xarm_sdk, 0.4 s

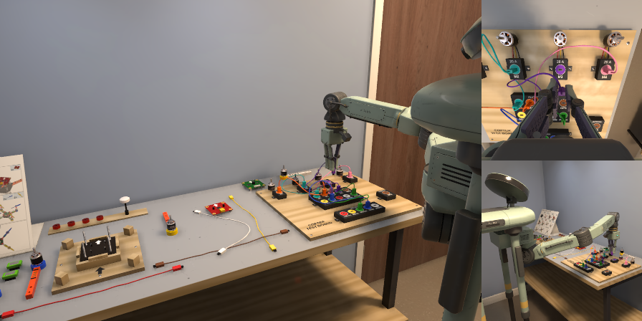R 809 -145 106, 0 1 -100, -1 -100 -1, 12. Base. Camera -175 632 539, 88 -35 -31, -39 -92 -5
arm.set_servo_cartesian([809.4, -145.0, 106.1, -179.6, 0.3, -0.3])
arm.set_gripper_position(85)
base.move(0.0, 0.0, 0.0)

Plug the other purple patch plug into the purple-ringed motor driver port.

arm.set_servo_cartesian([839.7, -141.1, 94.6, -180.0, 0.0, -0.4])
arm.set_gripper_position(49)
